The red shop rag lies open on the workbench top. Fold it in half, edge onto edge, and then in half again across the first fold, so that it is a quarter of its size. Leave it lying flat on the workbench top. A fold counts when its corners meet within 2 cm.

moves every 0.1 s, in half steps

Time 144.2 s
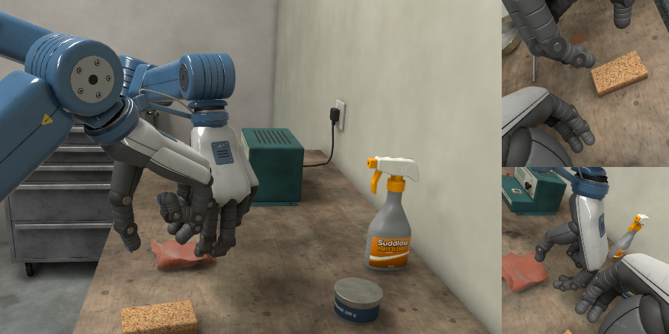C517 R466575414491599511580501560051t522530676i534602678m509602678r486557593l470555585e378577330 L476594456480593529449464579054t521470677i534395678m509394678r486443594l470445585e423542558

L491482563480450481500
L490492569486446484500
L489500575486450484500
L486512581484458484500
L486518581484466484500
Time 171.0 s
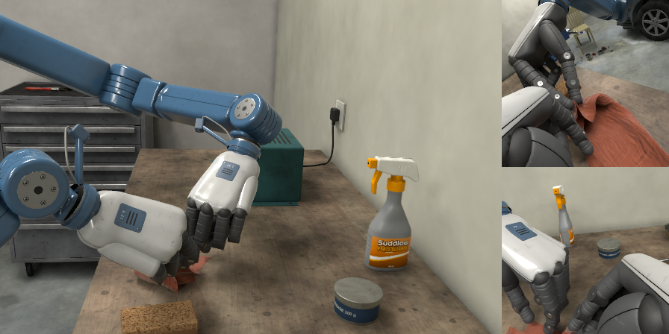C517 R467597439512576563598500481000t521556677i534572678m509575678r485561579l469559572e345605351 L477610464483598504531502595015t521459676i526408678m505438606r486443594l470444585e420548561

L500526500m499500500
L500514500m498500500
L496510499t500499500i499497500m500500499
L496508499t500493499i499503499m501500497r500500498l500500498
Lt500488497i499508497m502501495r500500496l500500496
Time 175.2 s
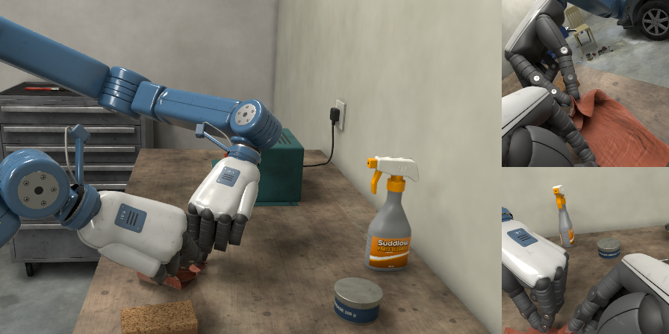C517 R467597439512576563598500481000t521556677i534572678m509575678r485561579l469559572e345605351 L477611464483599503531502595000t522440674i524423676m509435589r486439579l468441572e419549560

L496470499t500497499i500502499
L496468499t500501501i500498501
L498478498t500500501i500499500
L498490498t500498500i500502500
Lt500503502i499496502m499503517r500504515l502504512
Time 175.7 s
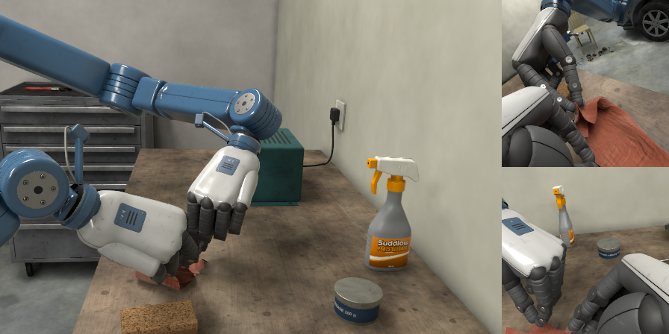C517 R467597439512576563598500481000t521556677i534572678m509575678r485561579l469559572e345604351 L477606464483599503531502595000t522441675i523422676m509436589r486439580l469441573e419548562

Lt499500501i499498502
Lt500499501i500501501r500502511
Li500504500l500500503
L498496502t500507500i500499500
R498494498498498500500 L499490510500498498500t500511500i499494500
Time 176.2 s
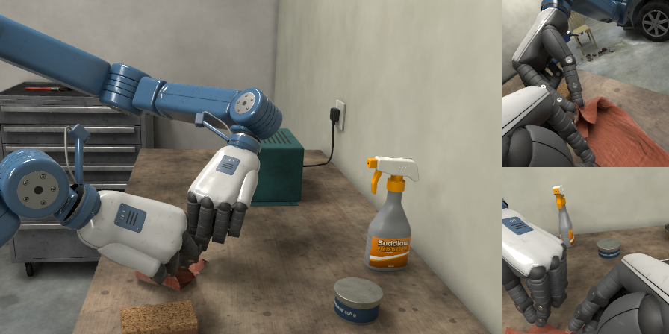C517 R467597439512576563598500481000t521556677i534572678m509575678r485561579l469559572e345604351 L477606464483599503530502595000t521445677i523421678m508438606r486443594l470445585e419547562

R502486500498496500500 L501482524501494496500t500513500i499491500
R506474503496492501500 L504470545499488494500t500512500i499489500
R509462505492486501500 L503460567499482490500t500511500i499488500
R515446508488478500500 L500456585500476488500t500511500i499488500
R518432513486474500500 L493458594500474486500t500508500i499491500e451482600
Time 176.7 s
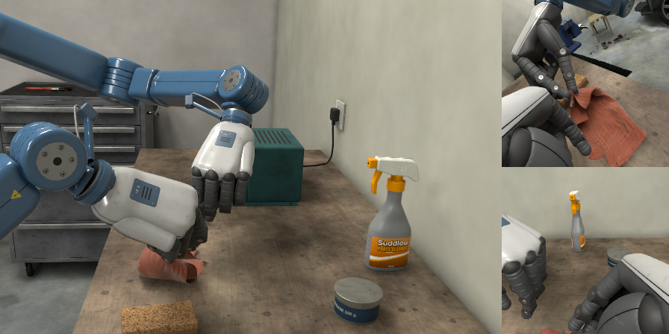C517 R469590440506580560600500491000t521556677i534572678m509575678r485561579l469559572e356600348 L478599478490600502519500598018t521462677i522406678m509438606r486443594l470445585e413545577

R524420516484470500500 L485468591500472488500t500505500e443484599
R525416520484466500500 L476476581499474490500e441490587
R528416518484464500500 L472484569499478494500e443494573
R528420518484464498500 L472486557499480496500
R526424518484464496500 L473490547501482496500
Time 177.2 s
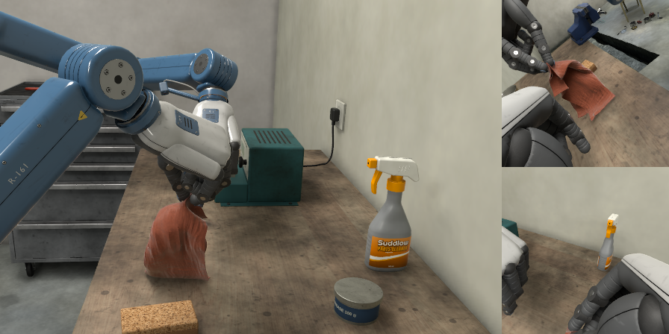C517 R476568445490589545597500523000t521556677i534572678m509575678r485561579l469559572e385584347 L473592499500600500494500600025t521466677i522401678m509438606r486443594l470445585e397541601

R523428520486466496500 L477490537500482498500
R524432518488466496500 L482490530500484500500
R524434518489464494500 L484490524500486500500
R524436518489464492500 L485492522500488500500
R522438517491466491500 L485490518500488500500
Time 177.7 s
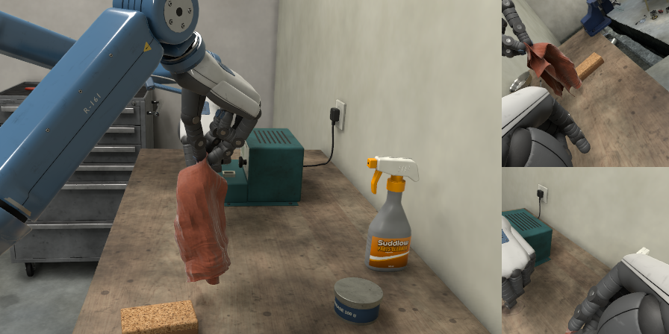C517 R482552450482594529585500553000t521556677i534572678m509575678r485561579l469559572e406567352 L469590507501600500481500598025t521466677i522401678m509438606r486443594l470445585e388539610

R520444517493468493500 L488490516500488500500
R518452515493472493500 L490492511500490500500
R515462510495476495500 L493496505500492502500
R509470505497482495500 L494496501500494502500
R506482503499490496500 L496496497500496500500
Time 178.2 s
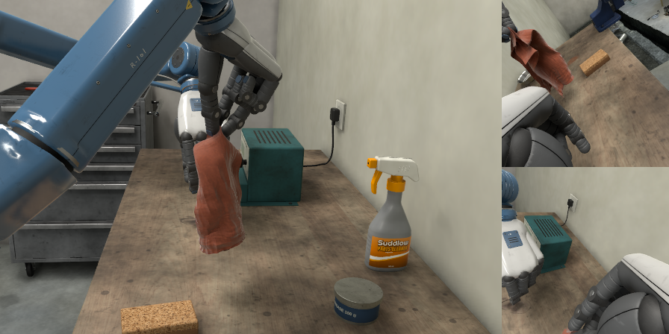C517 R486542453481596519571500571000t521556677i534572678m509575678r485561579l469559572e417555358 L467589509500600500473500596025t521466677i522401678m509438606r486443594l470445585e384538614

R502488500499494496500
L496498497
hold
hold
hold
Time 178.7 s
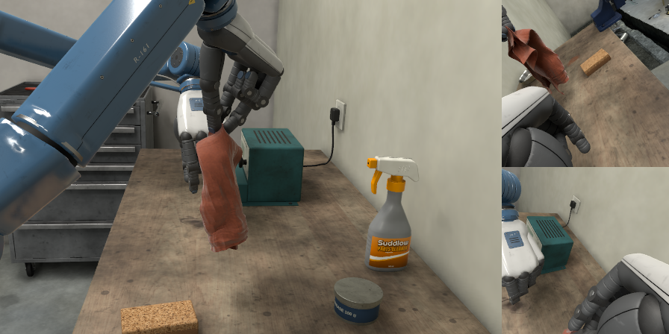C517 R486541453482597518569500572000t521556677i534572678m509575678r485561579l469559572e418554359 L467589509500600500473500596025t521466677i522401678m509438606r486443594l470445585e384538614

hold
hold
hold
hold
hold
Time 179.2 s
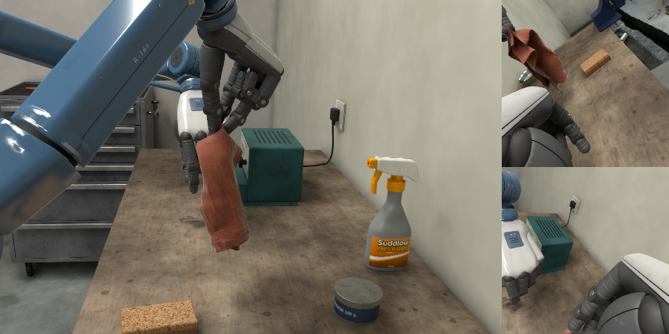C517 R486541453482597518570499572000t521556677i534572678m509575678r485561579l469559572e418554359 L467589509500600500473500596025t521466677i522401678m509438606r486443594l470445585e384538614

hold
hold
hold
hold
hold
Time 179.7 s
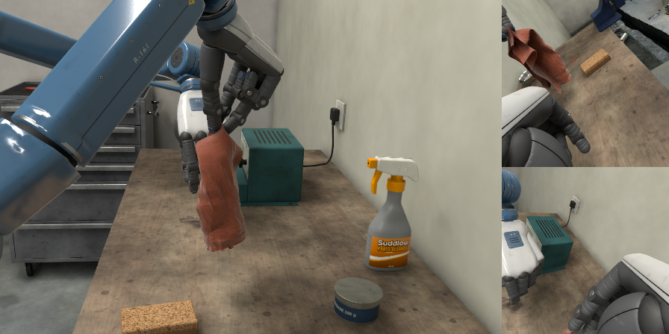C517 R486541453482597518570499572000t521556677i534572678m509575678r485561579l469559572e418554359 L467589509500600500473500596025t521466677i522401678m509438606r486443594l470445585e384538614

hold
hold
hold
hold
hold
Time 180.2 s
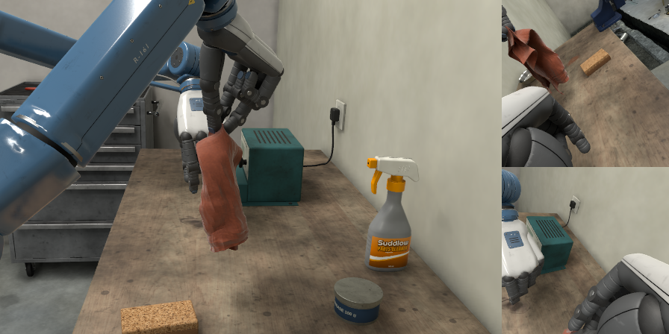C517 R486541453482597518570499572000t521556677i534572678m509575678r485561579l469559572e418554359 L467589509500600500473500596025t521466677i522401678m509438606r486443594l470445585e384538614

hold
hold
hold
hold
hold
hold
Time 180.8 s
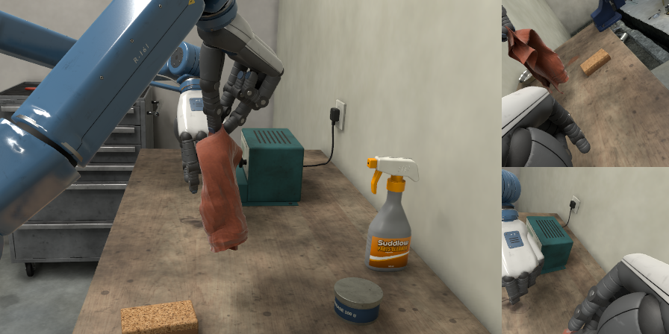C517 R486541453482597518570499572000t521556677i534572678m509575678r485561579l469559572e418554359 L467589509500600500473500596025t521466677i522401678m509438606r486443594l470445585e384538614

hold
hold
R497494495 L501494496499494504500t500495500i500503500
R497492495 L503490492497490508500t500494500i500504500
R496486497 L510482487492484515500t500494500i500505500
R498480498 L516476484487476522500i500505500
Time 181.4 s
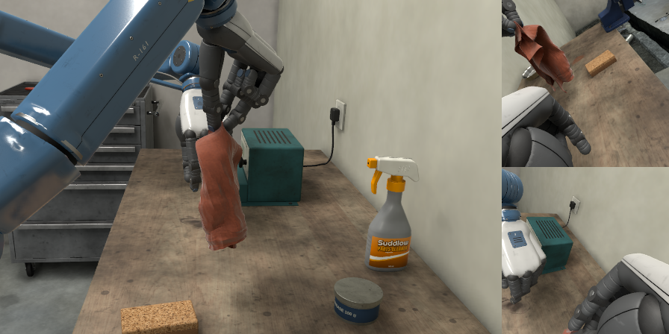C517 R486540453482597518570499572000t521556677i534572678m509575678r485561579l469559572e418553359 L468588508494600497467501594018t521461677i522404678m509439605r486443594l470445585e385538613

R498474498 L521470479484468528500i500502500
R498474498 L522470475483464532500t500494499i500506499m500500498r500500498l500500498
R496476497 L522470471481464532500t500499500i499501500m500499500r499500500l501500500e525504477
R496476497 L523474469479464531500t500495499i500506499m500500499r500500499l501500499e521506481
R496476497 L523478469479462531500t500503500i499499500m500500501r500500501l500500501
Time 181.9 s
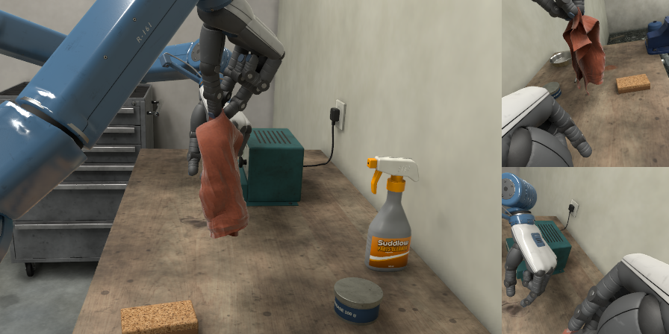C517 R486534453482597518570499572000t521556677i534572678m509575678r485561579l469559572e420550360 L473580501471593476439502579012t521457676i522409678m509438604r486443593l470445584e390539609

R496480499 L521482469478462529500i500499500
R498482500 L519486466474460525500t500503501l500500501
R496486497 L517492464473460520500m499500501
R496486497 L516494462471458516500
R496488497 L514496458468458514500
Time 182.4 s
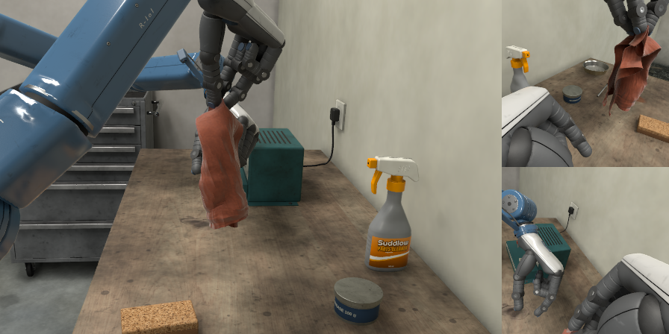C517 R486530453482597518570500572000t521556677i534572678m509575678r485561579l469559572e422547360 L479577491465576445415500553014t521459677i522408678m508439606r486443594l470445585e388544608

R498488498 L512498455466456509500
R498488498 L513500453467456507500i501500500
R498490498 L511498451467456505500m499500500
R496492497 L510500447467458503500e476552484
R497494495 L508502447469460502500e473578466
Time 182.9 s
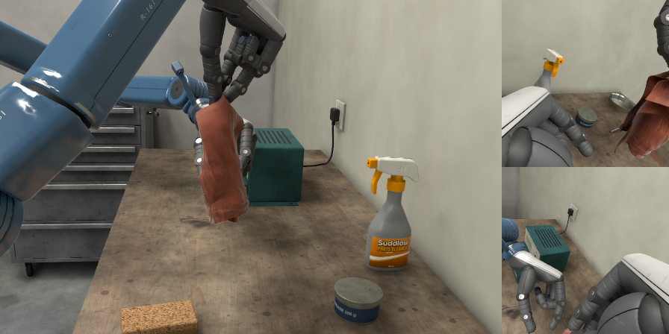C517 R486528453482597518570499572000t521556677i534572678m509575678r485561579l469559572e422546361 L484575478487553416401503517014t521459677i523408678m507438606r486443594l470445585e381554608

R499494496 L505502448471464502500m499500500e471596449
L504502456477468503500
L503500462481474503500i501500500
L502500472486482502500
L499500482492488501500i501499500
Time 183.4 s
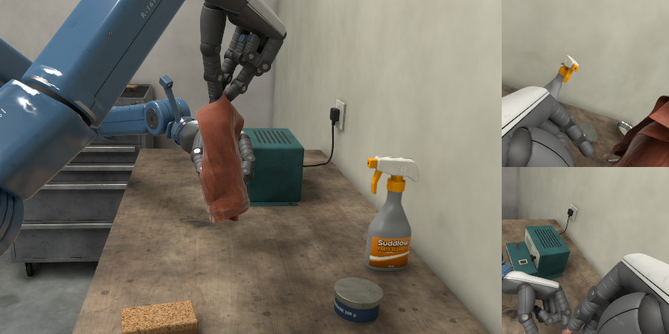C517 R487527453482597518570499572000t521556677i534572678m509575678r485561579l469559572e423545361 L487575468507537407400500493014t521459677i524408678m507438606r486443594l470445585e373575596

L497500490i500499500
Lm499500500
R496498497 L498498498
hold
hold
L499502490498500500500m499500499
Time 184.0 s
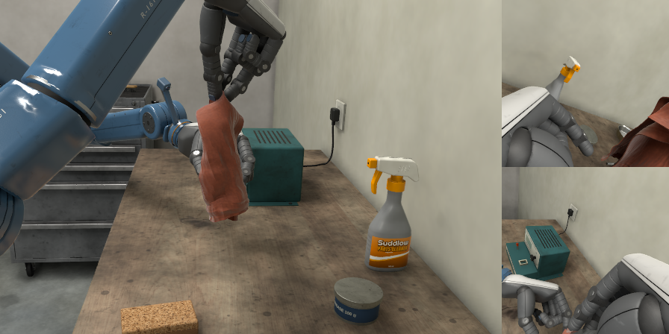C517 R486527453482597518570499572000t521556677i534572678m509575678r485561579l469559572e422546361 L488575466510535407401500489014t521459677i525408678m506438606r486443594l470445585e372578594

L503508480i501500500
L507512467
L510512459500502498500m499500500
L509512453500504498500m499500500
L507512452m499500500
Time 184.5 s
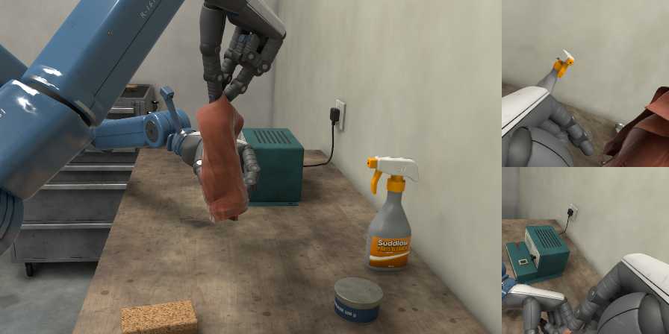C517 R486527453482597518570500572000t521556677i534572678m509575678r485561579l469559572e422545361 L490578459509534406400501491014t521459677i526408678m505438605r486443594l470445585e375581587

L504506458500502500500m499500500
L501502464i500499500m499500500
L500498474500502500500i501499500m498500500
L499500482i499499500m499500500
Lm501500500
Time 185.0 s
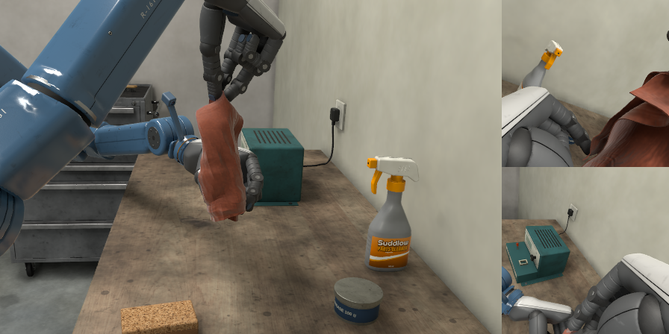C517 R486527453482597518570499572000t521556677i534572678m509575678r485561579l469559572e423545361 L491579450506534406400500493015t521459677i528408678m504438606r486443594l470445585e379583581

L499500496i497500500m502500500
Li498500500
hold
Lm499500500
hold
